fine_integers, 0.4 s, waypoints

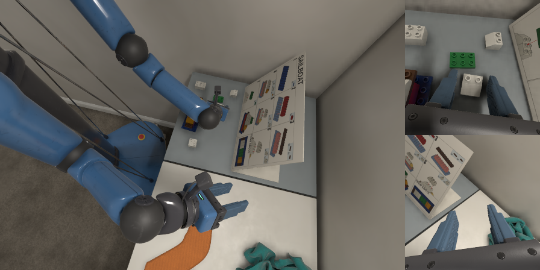R 492 -374 1027, 86 13 -50, 39 -78 48, 50. L 548 35 784, 35 63 -69, 87 -49 0, 50. Base. Camera 387 -413 1512, 9 40 -91, 99 -11 5
49156,-37351,102743,23763,9107,14408,5011,54819,3495,78386,-22183,-13012,-9430,5016,0,0,0

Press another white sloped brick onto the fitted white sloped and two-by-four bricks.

49148,-37344,102737,23760,9107,14414,5010,54821,3486,78381,-22207,-13004,-9417,46,-8,-1,-1
